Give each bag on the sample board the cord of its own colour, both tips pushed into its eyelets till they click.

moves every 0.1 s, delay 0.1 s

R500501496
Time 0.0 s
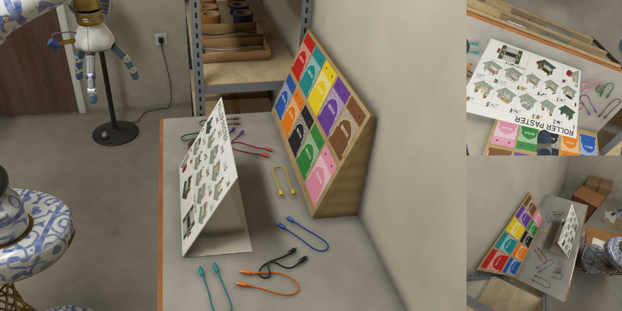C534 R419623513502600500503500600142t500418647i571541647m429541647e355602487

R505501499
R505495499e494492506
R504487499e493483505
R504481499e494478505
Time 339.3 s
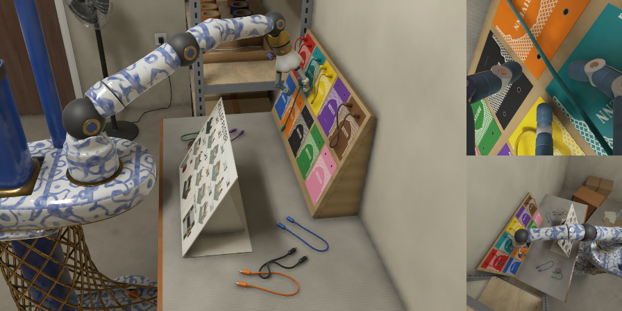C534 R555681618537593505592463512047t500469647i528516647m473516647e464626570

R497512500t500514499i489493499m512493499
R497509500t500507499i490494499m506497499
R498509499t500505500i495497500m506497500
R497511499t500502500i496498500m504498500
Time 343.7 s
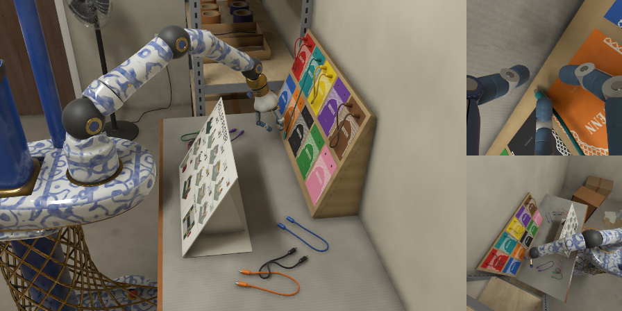C534 R538720622537593505592463512034t500475647i521513647m478513647e457623577

hold
hold
hold
hold
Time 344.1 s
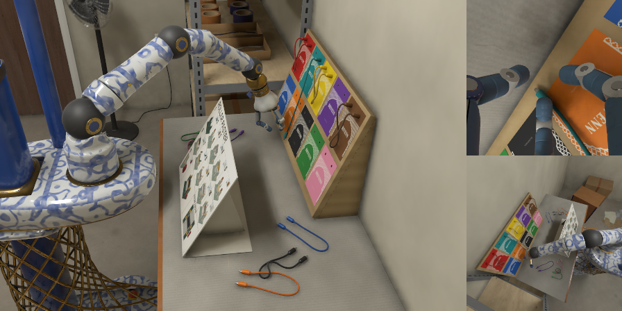C534 R538720622537593505592463512034t500475647i521513647m478513647e457623577

hold
hold
hold
hold
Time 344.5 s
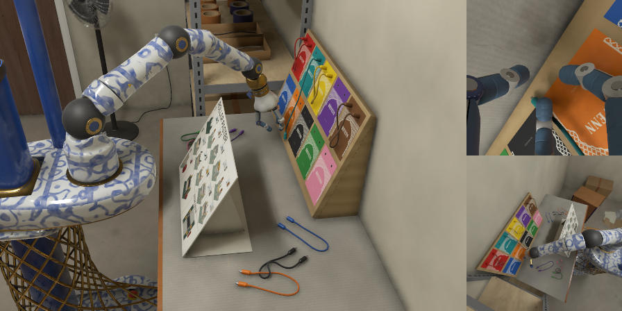C534 R538720622537593505592463512034t500475647i521513647m478513647e457623577

hold
hold
hold
hold
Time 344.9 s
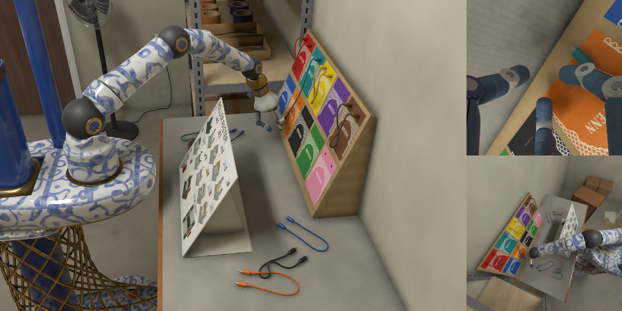C534 R538720622537593505592463512034t500475647i521513647m478513647e457623577

hold
hold
hold
hold
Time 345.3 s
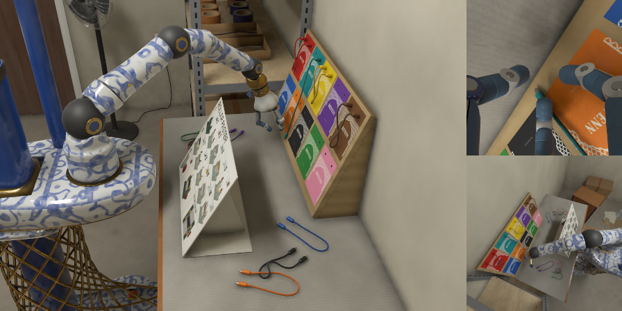C534 R538720622537593505592463512034t500475647i521513647m478513647e457623577

hold
hold
hold
hold
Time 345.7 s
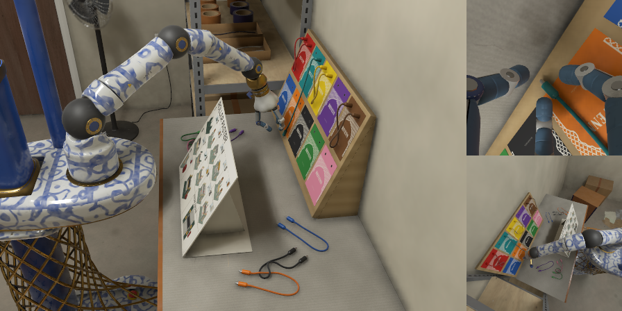C534 R538720622537593505592463512034t500475647i521513647m478513647e457623577

hold
hold
hold
hold
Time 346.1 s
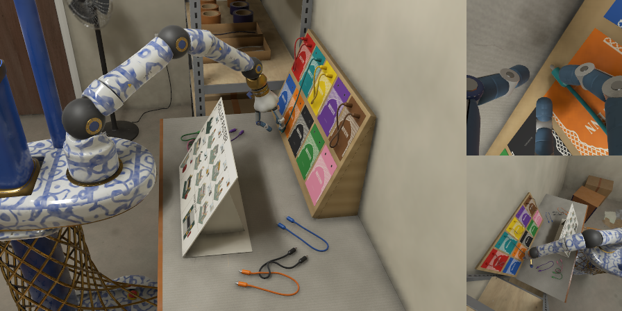C534 R538720622537593505592463512034t500475647i521513647m478513647e457623577

hold
hold
hold
hold
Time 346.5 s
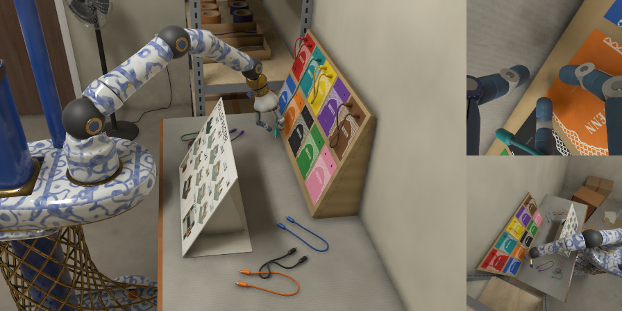C534 R538720622537593505592463512034t500475647i522513647m478513647e457623577

hold
hold
hold
hold
